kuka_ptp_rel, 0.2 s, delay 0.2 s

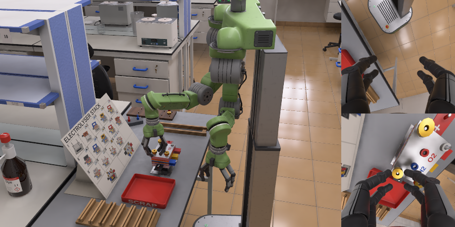R joints -45 -4 55 57 54 -135 -102, 390 132 122, -2 7 -100, -95 -32 0, 26, tips 19 -21 147, 18 21 147, -18 21 147, -18 -21 147. L joints 78 -65 54 120 55 -142 -56, 113 348 131, 0 0 -100, -83 56 0, 93, tips 18 54 147, 18 -54 147, -18 -55 146, -18 55 147. Torso joints 821. Base. Camera 180 1517 1076, 8 -88 -48, -100 -8 -4

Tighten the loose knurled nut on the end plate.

R: PTP_REL {A1 0.07, A2 -0.47, A3 1.24, A4 -1.26, A5 -1.74, A6 1.90, A7 9.17}
R: GRIP(6.9)
R: SET_index({index_x 0.0, index_y -0.4, index_z -1.6})
R: SET_middle({middle_x 0.0, middle_y -3.4, middle_z -1.0})
R: SET_ring({ring_x 0.0, ring_y 3.4, ring_z -1.0})
L: GRIP(92.9)
